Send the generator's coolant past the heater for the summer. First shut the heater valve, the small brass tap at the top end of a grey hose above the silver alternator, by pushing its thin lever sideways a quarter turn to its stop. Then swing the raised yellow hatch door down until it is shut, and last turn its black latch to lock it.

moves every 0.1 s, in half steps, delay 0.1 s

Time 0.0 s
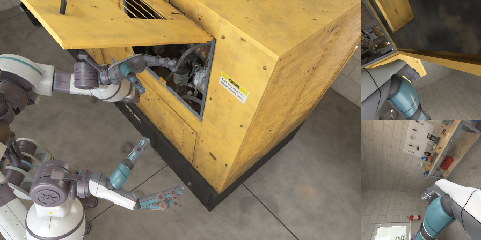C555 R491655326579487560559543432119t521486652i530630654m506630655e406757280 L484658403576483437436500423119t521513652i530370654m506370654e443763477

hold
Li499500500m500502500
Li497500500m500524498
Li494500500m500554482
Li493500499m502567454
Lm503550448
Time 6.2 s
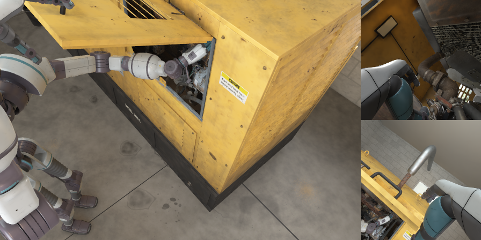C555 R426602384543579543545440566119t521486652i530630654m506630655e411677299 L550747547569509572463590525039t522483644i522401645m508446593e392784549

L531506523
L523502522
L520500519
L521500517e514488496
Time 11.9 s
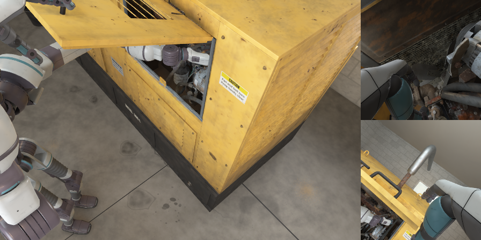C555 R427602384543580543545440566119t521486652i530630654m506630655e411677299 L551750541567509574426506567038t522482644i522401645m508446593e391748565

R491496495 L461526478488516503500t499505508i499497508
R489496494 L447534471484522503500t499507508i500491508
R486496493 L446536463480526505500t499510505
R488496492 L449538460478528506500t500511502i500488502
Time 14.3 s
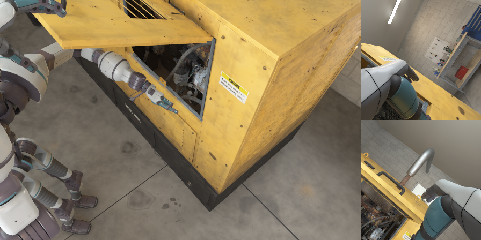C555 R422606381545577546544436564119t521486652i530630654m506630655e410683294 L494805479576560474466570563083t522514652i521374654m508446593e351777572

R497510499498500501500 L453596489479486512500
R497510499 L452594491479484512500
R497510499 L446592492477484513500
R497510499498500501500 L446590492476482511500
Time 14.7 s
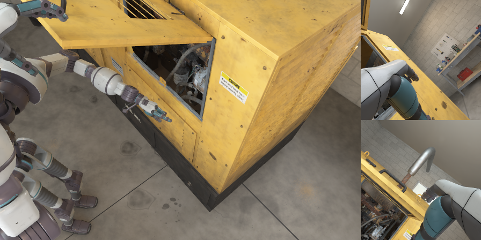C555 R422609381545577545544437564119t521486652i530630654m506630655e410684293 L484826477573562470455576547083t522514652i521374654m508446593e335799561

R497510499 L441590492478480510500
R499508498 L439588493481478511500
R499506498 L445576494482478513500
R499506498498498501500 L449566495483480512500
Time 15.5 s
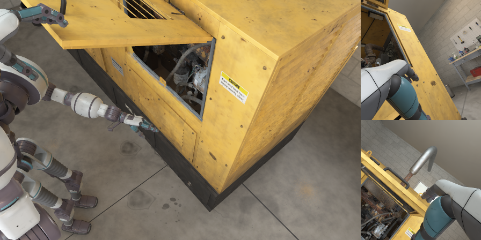C555 R421612380544578544544439566119t521486652i530630654m506630655e411686292 L462857475571565472436576512083t522514652i521374654m508446593e300827527

hold
hold
hold
hold
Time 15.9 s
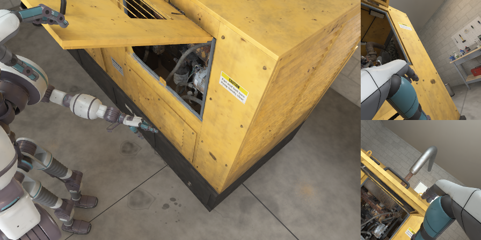C555 R421612381544578544544439566119t521486652i530630654m506630655e411686292 L462858475571565472435575511083t522514652i521374654m508446593e299827526

hold
L501502497
hold
hold
L500500500
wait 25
R502502499 L500502500
R506508499 L498510501
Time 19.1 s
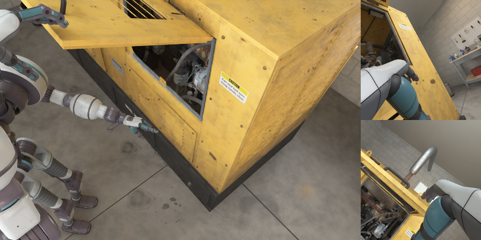C555 R421612380544578544544439566119t521486652i530630654m506630655e411686292 L462858474571565472435575511083t522514652i521374654m508446593e300827526

R509518500501500502500e510514498 L496520500e496512495
R511528499e515522500 L496530500499498503500e494522496
R513536499499500503500e522530501 L496536500e497528497
R502532499e519528502 L502532499500500500500e500532500
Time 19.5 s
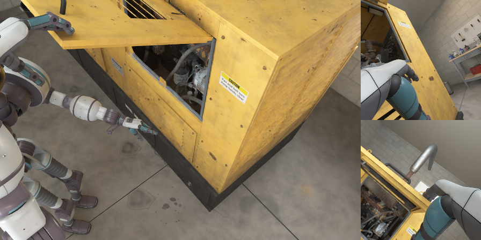C555 R424618380543579544545439566119t521486652i530632653m506630655e413690291 L461864474570566472433574510083t522514652i521374654m508446593e299829525

R500542500i500497501e521536502 L498542501e500538500
R500552500i500496502e522546501 L498550501e499544498
R496554500i500495502e518546501 L502550499e502546495
R496552500e515544500 L502550499e502544495
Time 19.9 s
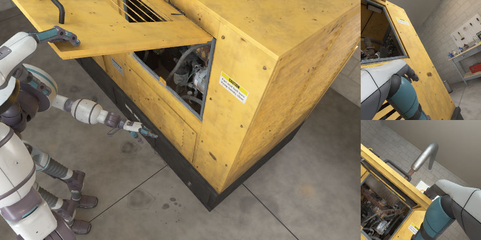C555 R424627380543579544545439565119t521486652i530633652m506631654e417699292 L460874475569567473433574511083t522514652i521374654m508446593e298837525

R496546502i500494502m500499500e512538501 L502542499e501542497
R495540502e511534504 L502538499e502540499
R495540502e510534502 L500538500e502540499
R496538502i500495502e508534503 L501536502e500540500
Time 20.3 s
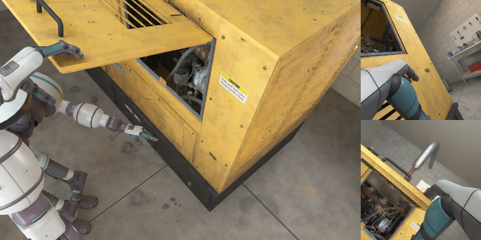C555 R424637380543579544545439565119t521486652i529630653m506630654e420708292 L460884474569566472434574511083t522514652i521374654m508446593e299846524

R498540501e508534503 L503538501e500542500
R498542501e508536503 L502540499e502542499
R496546502i501496501e507538501 L502542499e501542497
R498544501e507538501 L500542500e501540497
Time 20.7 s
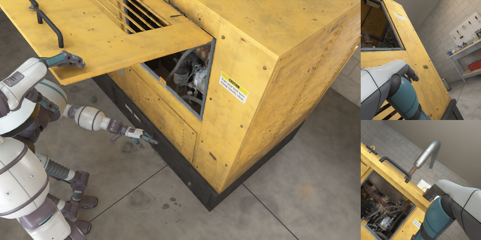C555 R423645380543579544544439565119t521486652i529627654m506630654e422716292 L461892474570566472434574511083t522514652i521374654m508446593e299855524

R498540501i501499500e505536502 L502538499e502538499
R499540503i501503499e506534504 L502536499e502538499
R499542503i501505499e507538501 L502540499499500498500e501538497
R501544502i501506498e506538499 L500542500e501538497
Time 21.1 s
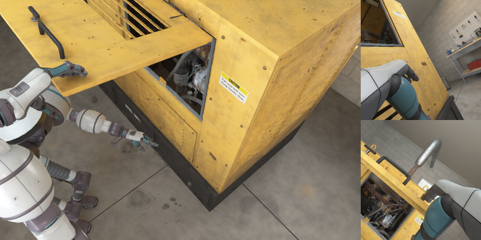C555 R423654380543579544545439565119t521486652i530624655m506630654e423724292 L461900474570566472434574511083t522514652i521374654m508446593e299864524

R501542502i500505498e504538500 L500540500e500538500
R499544503e506538499 L500542500e502540499
R499546503e506540499 L503544501e501540497
R501546502i500498501e506540499 L503542501e501538497
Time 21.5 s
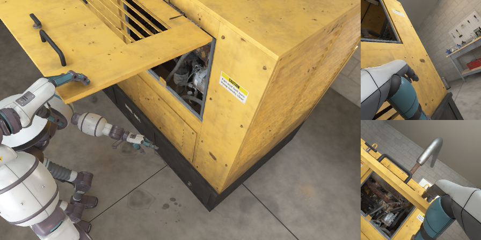C555 R422663380543579544544439565119t521486652i530632652m506631654e424732292 L461909474570566472434575510083t522514652i521374654m508446593e299872524

R501542502i500497501e507536501 L500540500e502536499
R501542502e507538501 L500540500e500536500
R501544502i500496502m500499501e506540499 L500542500e502538499
R501546502498500501500e506540499 L502544499e502538499
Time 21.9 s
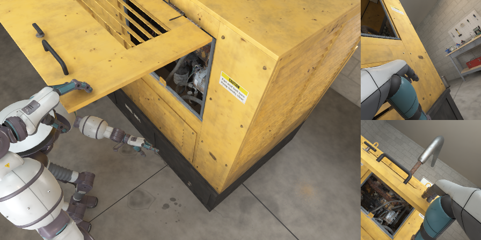C555 R422672380543578544544439565119t521486652i530632652m506631654e425740292 L461918474570566472434575510083t522514652i521374654m508446593e300880524

R501544502i500496502e506538499 L502542499e502538499
R503546501i500496501e506540499 L503542501e501538497
R503546501e508540498 L501544502e501538497
R500544500i500496501e508538498 L500542500e502536499
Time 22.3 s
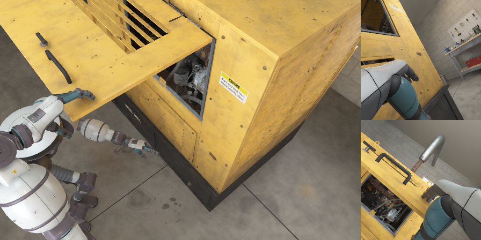C555 R422681380544578544544439565119t521486652i530630653m506631655e427749291 L462927474570566472434575510083t522514652i521374654m508446593e300888523

R500542500e506536499 L500540500e500536500
R498544501m501499500e506538499 L500540500e502538499
R498546501e508538498 L500542500e502540499
R497542499e507536501 L502540499e502540499
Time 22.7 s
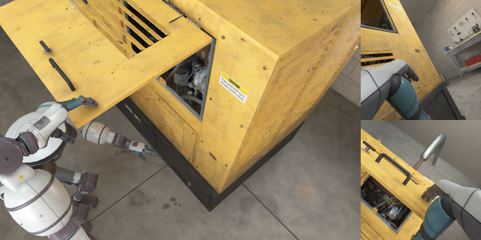C555 R422690381544578544544439565119t521486652i530630653m506631655e428757291 L461936474570566472434575510083t522514652i521374654m508446593e300896523

R497534499i501495501m500498500e506530504 L502534499e500538500
R496526502499500498500i501493502e503524503 L502524499e500532500
R496518502i500492502e503516501 L500516500e500520500
R496510500i500490503m499500500e500508500 L500508500501500497500e500510500
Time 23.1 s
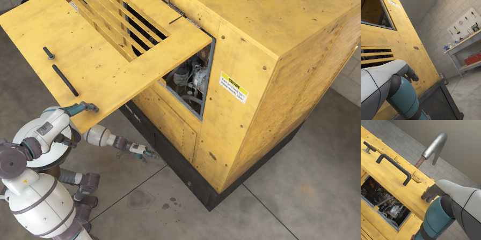C555 R422697381545578544544438565119t521486652i530627654m506629655e429764291 L462943474570566472434575510083t522514652i521374654m508446593e300904523

R496504500i500490503e499502498 Le500504500
Ri500490503m500501500
Ri500494501
Ri500497500
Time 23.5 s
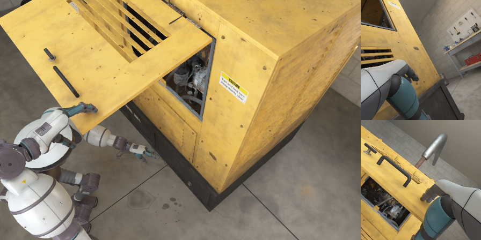C555 R421697381545578544544438565119t521486652i530620656m506630655e429764291 L462943474571565473435575510083t522514652i521374654m508446593e300905523

Ri500499500
R502504499i500497501
hold
Ri500498500
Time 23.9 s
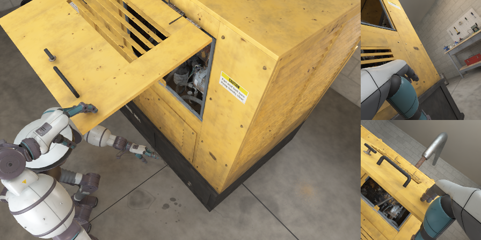C555 R421697380544578544544438565118t521486652i530620656m506630655e429764291 L462943474571565473435575510083t522514652i521374654m508446593e300905523

R505516502i500500499
R509542505502498499500i500501499
R514570507504496498500
R521590512504496500500i500498501
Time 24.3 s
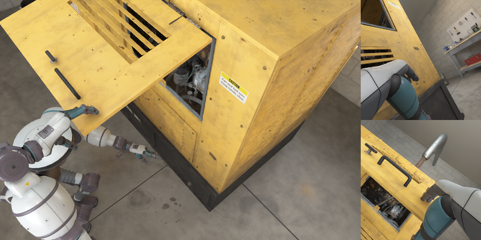C555 R422702381545577546543437565119t521486652i529622655m506630655e430768290 L462943474571565473435575510083t522514652i521374654m508446593e300905523

R525600517504494500500i500496501
R529604520504494500500i500495501
R534606522504494500500i500495501
R536604525504494500500
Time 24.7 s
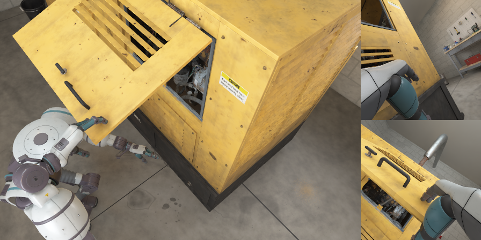C555 R426722385544574551539433563119t521486652i530621655m506630655e435787285 L462943474571565473435575511083t522514652i521374654m508446593e300905523

R539602528503494501500i500495502e521608503
R541600532503494501500i500494501
R544600535503496501500
R547598536503496501500i499495501
